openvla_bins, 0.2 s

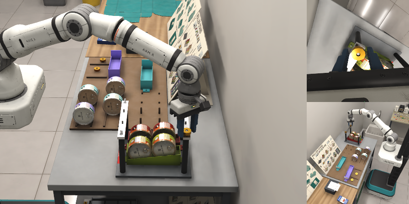R 109 93 1445, -1 85 53, -83 29 -48, 40. Base. Camera 1044, 1 -84 -54

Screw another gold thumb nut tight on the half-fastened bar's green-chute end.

127 128 128 130 95 107 54 128 128 128
